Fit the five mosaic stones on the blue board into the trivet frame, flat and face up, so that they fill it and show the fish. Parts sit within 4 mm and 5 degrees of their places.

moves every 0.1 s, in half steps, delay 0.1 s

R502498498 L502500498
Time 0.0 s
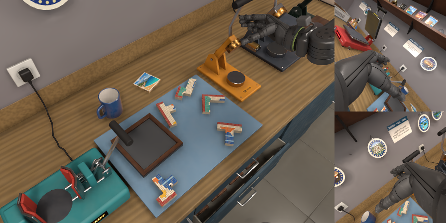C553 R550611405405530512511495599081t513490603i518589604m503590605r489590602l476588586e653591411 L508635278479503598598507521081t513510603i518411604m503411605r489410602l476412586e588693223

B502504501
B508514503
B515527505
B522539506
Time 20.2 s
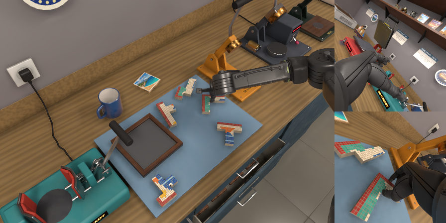C553 R542703424500600500506500600012t513523604i513557605m506537557r492533552l483533547e613634391 L477635247474503597596507525081t513510603i518411604m503411605r489410602l476412586e558693196

hold
Rm500500498r500500498l502498503
hold
Rt504537481l502498504
Ri508461478l502498504
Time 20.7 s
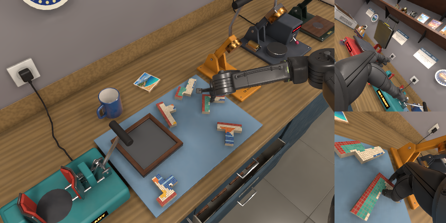C553 R542703424499600500506500600012t513523604i512558605m506537554r492533550l484531549e613634391 L477635247474503597596507525081t513510603i518411604m503411605r489410602l476412586e558693196

hold
hold
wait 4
R500482498
R500464496500498504500
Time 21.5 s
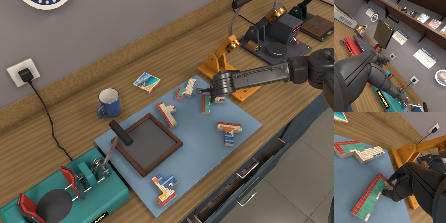C553 R542702424500600500506500600012t513523604i513558605m506537554r492533550l485529552e613634391 L477635247474503597596507525081t513510603i518411604m503411605r489410602l476412586e558693196

R492444488502490506500
R485434478502482508500
R471444465500470506500
R461464459500460504500
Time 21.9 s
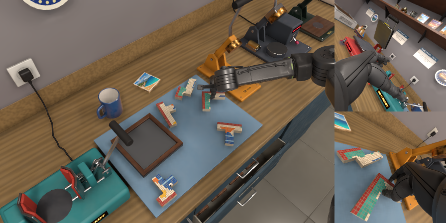C553 R540694422496600500500500600012t513523604i513558605m506537554r492533550l485529552e616631391 L477635247474503597596507525081t513510603i518411604m503411605r489410602l476412586e558693196

R455482453500454502500
R453492451500450502500
R453496449498450500500
R453498449498450500500
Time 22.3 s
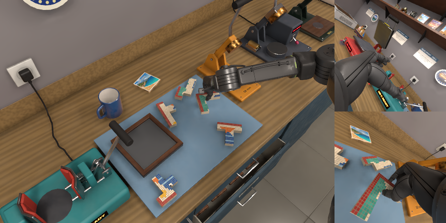C553 R533691415495600499474500597012t513523604i513558605m506537554r492533550l485529552e615631391 L476635247474503597596507525081t513510603i518411604m503411605r489410602l476412586e558693196

R453496449500450500500
R453496449500450502500
R453496449500452502500
R453498449500452502500
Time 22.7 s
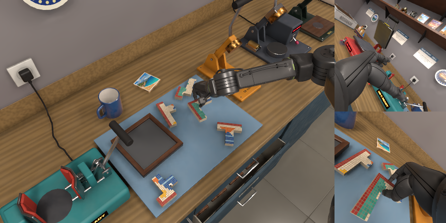C553 R525691406496600497447500585012t513523604i513558605m506537554r492533550l485529552e613632391 L477635247474503597596507525081t513510603i518411604m503411605r489410602l476412586e558693196

R453498449500452500500
R453498451500450500500e474502501
R451498449500450500500
R451496451500450502500
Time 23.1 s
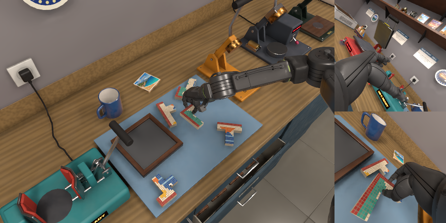C553 R515691397497600496423500564012t513523604i513558605m506537554r492533550l485529552e609633391 L477635247474503597596507525081t513510603i518411604m503411605r489410602l476412586e558693196

R453496449500452502500
R453496451500452502500
R453496449500452500500
R453496449500450500500
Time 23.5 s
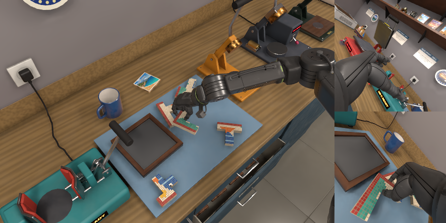C553 R508691390498600496410500543012t513523604i513558605m506537554r492533550l485529552e604635391 L477635247474503597596507525081t513510603i518411604m503411605r489410602l476412586e558693196

R451496449500450500500
R453498449498450500500
R453498449498450500500
R453498451500452502500
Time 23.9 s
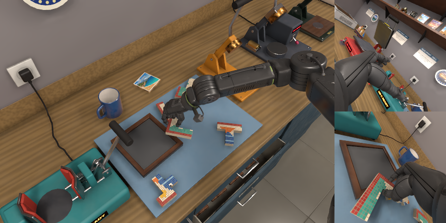C553 R499691381500600495401501512012t513523604i513558605m506537554r492533550l485529552e596636390 L476635247474503597596507525081t513510603i518411604m503411605r489410602l476412586e558693196

R453496451500452502500
R453496449500450502500
R453496449500450500500
R451496449500450500500
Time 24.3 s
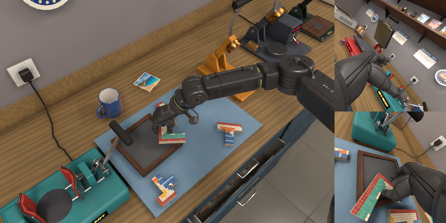C553 R491691372501600495401500483012t513523604i513558605m506537554r492533550l485529552e587638387 L476635247474503597596507525081t513510603i518411604m503411605r489410602l476412586e558693196

R451496449500450500500
R453498449500452502500
R453498449500452502500
R453500449500452502500
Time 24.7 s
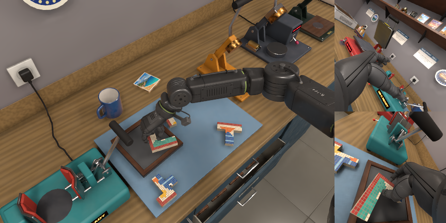C553 R483691364503600495410500456012t513523604i513558605m506537554r492533550l485529552e575641382 L476635247474503597596507525081t513510603i518411604m503411605r489410602l476412586e558693196

R455504451500452500500
R459510455502456500500
R469520465502466500500
R481524475500478502500
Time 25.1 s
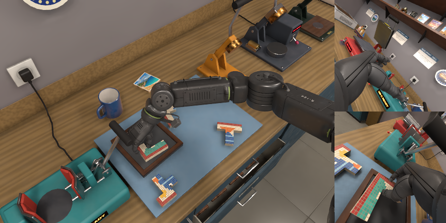C553 R475693357504600496424500435012t513523604i513558605m506537554r492533550l485529552e564643374 L476635246474503597596507525081t513510603i518411604m503411605r489410602l476412586e558693196

R492520488500488502500e477504479
R498510494
hold
hold
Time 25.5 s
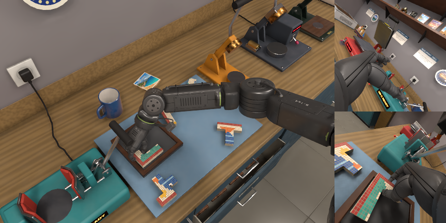C553 R474696355503600496428500431012t513523604i513558605m506537554r492533550l485529552e561643372 L476635246474503597596507525081t513510603i518411604m503411605r489410602l476412586e559693196

hold
R504500500
R506504500502502498500
R506508500
R504512498
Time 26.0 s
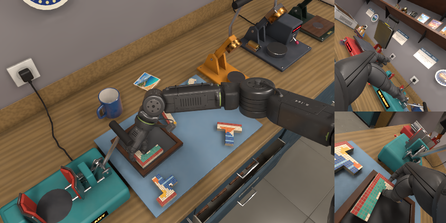C553 R474697355504600497427501431012t513523604i513558605m506537554r492533550l485529552e561644372 L476635246474503597596507525081t513510603i518411604m503411605r489410602l476412586e559693196

R502512498
R502510498
R502506500
R504504498
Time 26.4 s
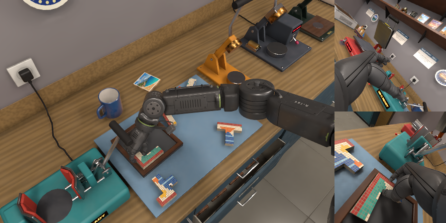C553 R474699355504600497427501431012t513523604i513557605m506537554r492533550l485529552e561644371 L476635246474503597596507525081t513510603i518411604m503411605r489410602l476412586e559693196

R502504498
hold
hold
hold
Rt503526490i505472489l500500501
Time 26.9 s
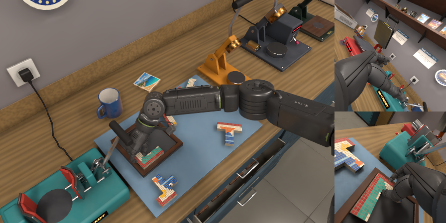C553 R475700355504600497427501431012t513523604i513557605m506537554r492533550l485529552e561645371 L476635247474503597596507525081t513510603i518411604m503411605r489410602l476412586e559693196

R502496498t500506499i501493499l500500501
R502494498t500499500i500501500l501500500
R502492498t500499500i500502500l501500499
R504480498t500499500i500502500
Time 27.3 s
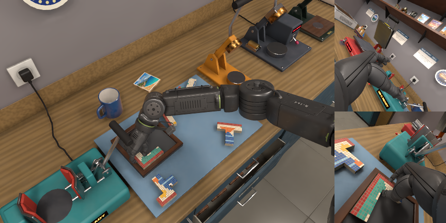C553 R474699355504600497427501431016t513520605i512559605m506537554r492533550l484529552e561645371 L476635246474503597596507525081t513510603i518411604m503411605r489410602l476412586e559693196

R508468494498500498500t500499500i500502500
R529462475490502492500t500492499i500506500m500500502r500500502l500501500
R551464453482504484500t500488500i500512500m500500505r500500503l499502499
R576476432473506477500t500484500i500516500m500500505l499502500
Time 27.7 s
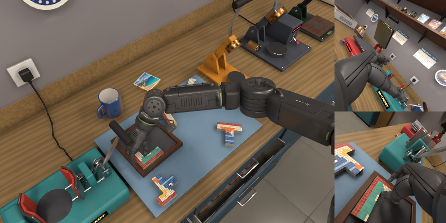C553 R478694352508599493427501432025t512514604i512566605m506536556r492533551l484529551e564643374 L476635246474503597596507525081t513510603i518411604m503411605r489410602l476412586e559693196

R588488420467506473500t500483500i500518500m500500505l499502498e547508529
R592498416465506471500t500484500i500517499r500500502l499502499
R588504422467506473500i500509499m500500502
R568516440475504479500i500502500r500500502l500501500
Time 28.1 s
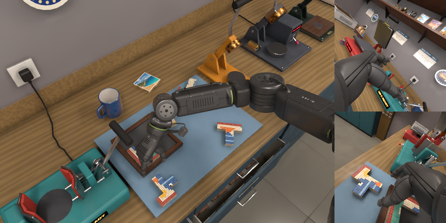C553 R491692340520595477425500434054t512495605i512586605m506536561r492533553l482532550e572645379 L477635246474503597596507525081t513510603i518411604m503411605r489410602l476412586e558693196

R545524461484502486500m500500501
R523520479
R510512490496500496500r500501501
hold
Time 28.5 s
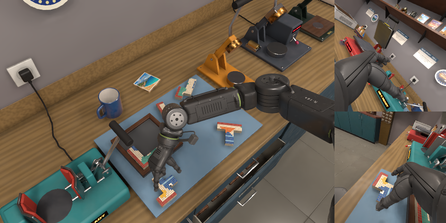C553 R498696333527591468424500436056t512493604i512586605m506536562r492533554l482532550e575648379 L476635246474503597596507525081t513510603i518411604m503411605r489410602l476412586e558693196

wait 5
R502498500
hold
hold
R502510500t500506500i500494500
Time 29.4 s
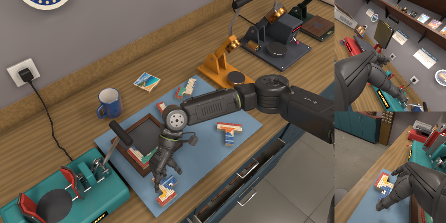C553 R498696333527591468424500436056t512493604i512586605m506536562r492534555l482532550e575648379 L476635246474503597596507525081t513510603i518411604m503411605r489410602l476412586e558693196

R502522502
R502532500t500505500i500494500
R502534500t500504500i500494500
R502528500t500505500i500494500
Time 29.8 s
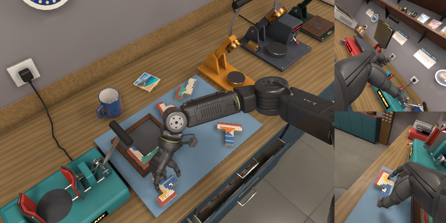C553 R498701333527591468424500436044t513500605i512576605m506536562r492534555l482532550e575650378 L476635246474503597596507525081t513510603i518411604m503411605r489410602l476412586e558693196

R502518500t500505500i500494500
R500510500t500505500i500494500
Rt500504500i500499500
Rt500501500i500498500
